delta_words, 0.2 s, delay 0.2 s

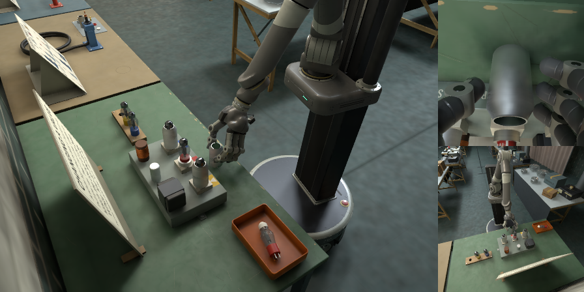R 6 822 879, -41 87 -28, 54 -1 -84, 57, tips 0 -42 176, 30 39 178, 0 39 178, -30 39 178. Base. Camera 880, 1 67 74, 100 -1 0

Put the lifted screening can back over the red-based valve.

R close 24t500509500i500493500m500492500r500492500 B500500500
